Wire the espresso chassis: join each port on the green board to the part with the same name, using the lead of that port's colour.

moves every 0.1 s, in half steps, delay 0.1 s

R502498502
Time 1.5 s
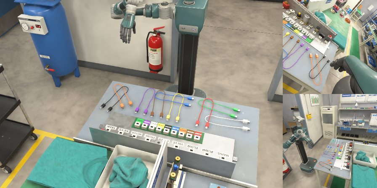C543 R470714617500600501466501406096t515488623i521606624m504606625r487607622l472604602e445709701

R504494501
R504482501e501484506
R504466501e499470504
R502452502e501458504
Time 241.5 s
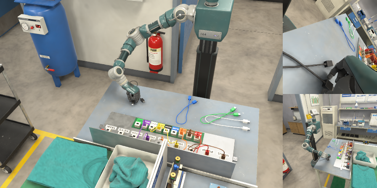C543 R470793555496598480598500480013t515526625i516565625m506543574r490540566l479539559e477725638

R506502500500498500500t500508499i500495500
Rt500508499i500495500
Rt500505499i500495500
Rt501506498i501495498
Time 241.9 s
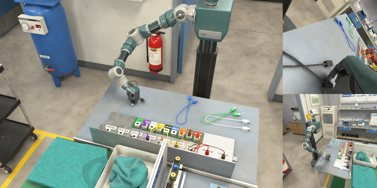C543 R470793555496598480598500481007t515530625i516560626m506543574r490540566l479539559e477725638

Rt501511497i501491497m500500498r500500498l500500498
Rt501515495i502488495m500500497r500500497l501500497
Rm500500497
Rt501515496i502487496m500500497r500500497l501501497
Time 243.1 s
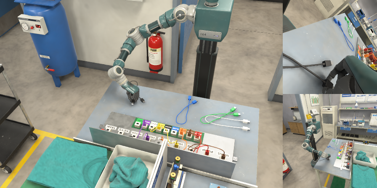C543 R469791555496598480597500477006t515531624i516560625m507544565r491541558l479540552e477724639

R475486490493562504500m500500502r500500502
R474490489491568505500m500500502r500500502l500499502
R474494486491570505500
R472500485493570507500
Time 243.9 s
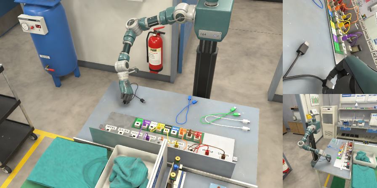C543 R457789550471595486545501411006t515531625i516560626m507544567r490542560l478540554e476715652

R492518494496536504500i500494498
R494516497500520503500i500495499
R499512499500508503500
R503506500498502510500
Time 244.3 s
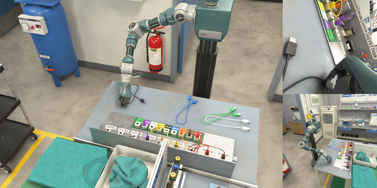C543 R454793549465593493520500402006t515531625i516560626m507544568r490542560l478540554e478721652

R506506503496502517500
R508508503495500529500
R510510502493500542500
R510510505491500549500
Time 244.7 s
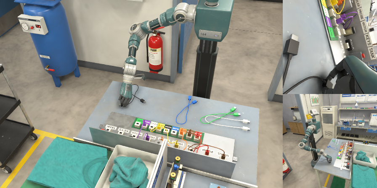C543 R454793548454589491519500402006t515531625i516560626m507544568r490542560l478540554e482726653

R508510503491500549500
R507508505493500542500i501494498
R506506503494502532500
R503504503498502518500t502506498
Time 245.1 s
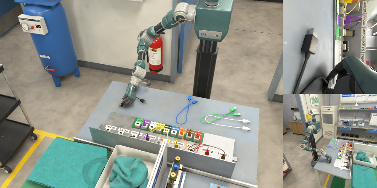C543 R455794548429569486519499402006t514531625i516560626m507544568r490542560l478540554e496741657

Rm500500499
hold
hold
hold
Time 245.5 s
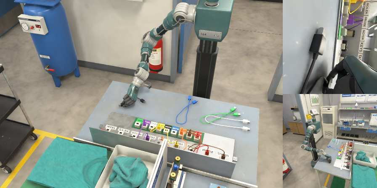C543 R455794548424563486519500402006t515531624i516560626m507544567r490542560l478540554e500745658

R503498503t502508498i501492497
R504482502t502511498i502489497m500500498r500500499l501501499
R504458502t502512497i502488496m500500497r500501498l501501498
R506424503500502497500t501508498i501492498r500501497
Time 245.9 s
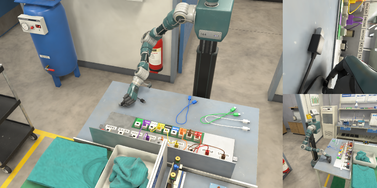C543 R455792549424563486518500402006t515531625i516559626m507544566r490542559l479541554e500745658

R508398506502504490500t501507498i501493498r500501498
R510384507504508478500t501508498i501492498
R512384508506514465500
R515384511506518454500t501510498i501491497
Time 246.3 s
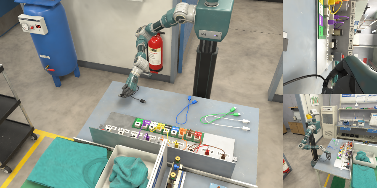C543 R457770550433574492513500401006t515531625i516560626m507544564r490543557l479541552e487730660

R516384512504520445500t501511497i501489496l500501499
R516384515502522441500t502513496i502488495m500501499r500500499
R515384516500524438500t501515495i502487495
R514384515497526438500t502516495i503486495
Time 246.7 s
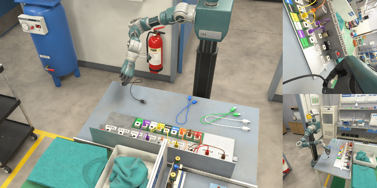C543 R460750553461592500500500400006t515531625i516559625m507545564r490543557l478542552e479719658

R511386515494524437500
R511386515493522442500
R508388514491522443500t502515496m500500499
R507388513488524443500
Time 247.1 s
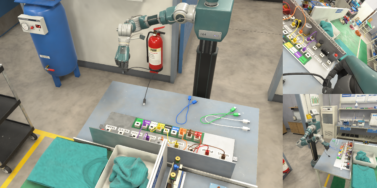C543 R464728555502600499482499402006t515532624i517559625m507545563r490543557l478542551e475712655

R504390513486524440500
R502390511481524438500t501510497i500489496r499501499l500500499
R500392511477526437500t501509498i500490497
R498394510476526438500t501507498i500493498m500500501l500499500
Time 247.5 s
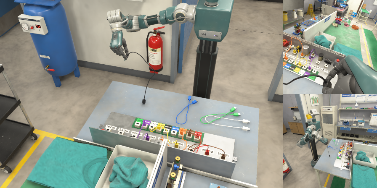C543 R465705557542589484465499406006t515532625i516559625m507545562r490543556l478542551e474710652

R498394510474524442500i501492498r500500501
R500394508474520451500i501493498m500499502l501499501
R501394507476518457500r500499502l501500501
R501392504479516465500
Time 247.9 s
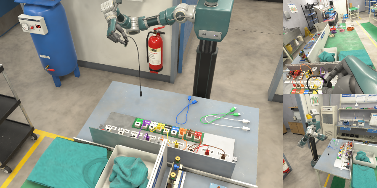C543 R465682557567563461450500414006t515531625i516560626m507545564r490543557l478541551e473711649

R501392501484512474500
R501406501489506485500
R500422500
R500442500499502499500
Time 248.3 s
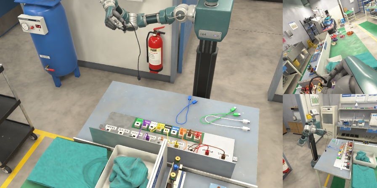C543 R465660557573547450444500417006t515531625i516560626m507544564r490542558l479541552e470700649

R503460500
R504480502
hold
hold
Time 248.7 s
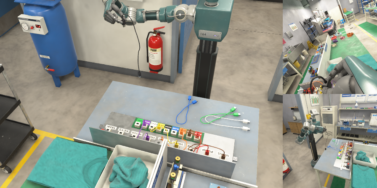C543 R464655557573547450443500418006t515531625i516560626m507544564r490542558l479541552e470695650

hold
hold
hold
R507500502
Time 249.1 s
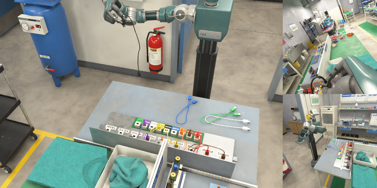C543 R464655557573547450443500418006t515531625i516560626m507544564r490542558l479541552e470695650

R507502502
hold
hold
hold
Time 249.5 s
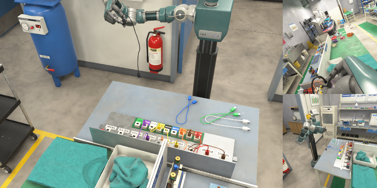C543 R465655557573547450443500418006t515531625i516560626m507544564r490542558l479541552e470695650

hold
hold
hold
hold
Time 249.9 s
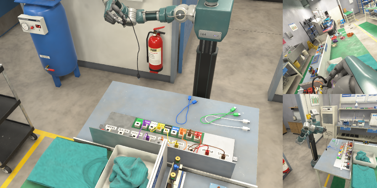C543 R465655557573547450443500418006t515531625i516560626m507544564r490542558l479541552e470695650

hold
hold
hold
hold
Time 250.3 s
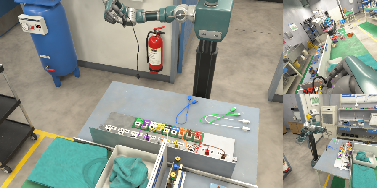C543 R465655557573547450443500418006t515531625i516560626m507544564r490542558l479541552e470695650

hold
hold
hold
hold
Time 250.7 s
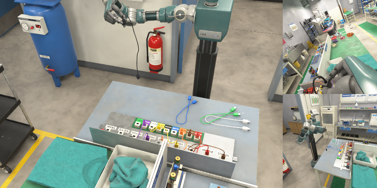C543 R465655557573547450443500418006t515531625i516560626m507544564r490542558l479541552e470695650

hold
hold
hold
hold
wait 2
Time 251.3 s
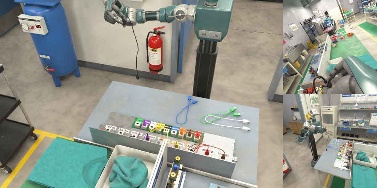C543 R465655557573547450443500418006t515531625i516560626m507544564r490542558l479541552e470695650

Rt500507498i501492497m500500501l500500501
hold
hold
hold
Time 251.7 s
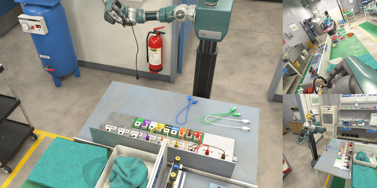C543 R465655557573547450443500418006t515531625i516559625m507544565r490542558l478541553e470695650

hold
hold
R493518507t502511497i502489497e504522502
R482542513501500504500t502515496i502485495m499500499r500500499l500500499
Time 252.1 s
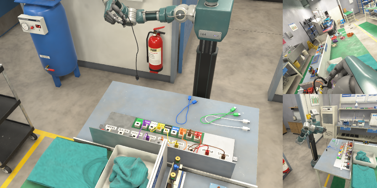C543 R465655557573547450443500418006t514531625i516559625m507544565r490542558l478541553e470695650

R471570519513496520500
R467584520525492539500t502515496m500501498r500501498
R473584514536490554500t503518494i503482493l501501499
R481580509539490560500t503522493i504480492
